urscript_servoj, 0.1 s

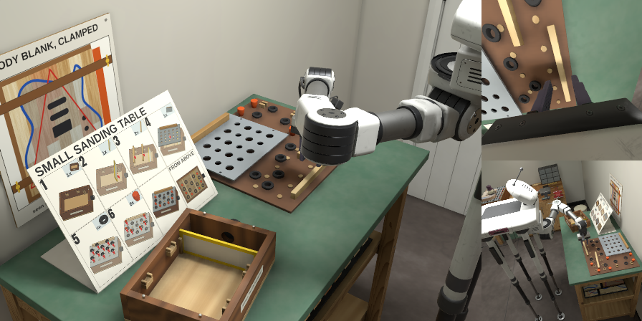R joints -73 100 95 140 89 79 22, 555 25 934, 1 1 -100, -100 -3 -1, 38. Torso joints 686. Base. Camera 19 1117 1758, 47 -68 -57, -82 -57 0
servoj([-1.2813, 1.7421, 1.6654, 2.4414, 1.5452, 1.3846, 0.3910])
rq_move(168)
set_torso([0.686])
set_base([0.000, 0.000, 0.0000])

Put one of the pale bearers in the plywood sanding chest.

servoj([-1.2734, 1.7359, 1.6793, 2.4386, 1.5582, 1.3794, 0.3986])
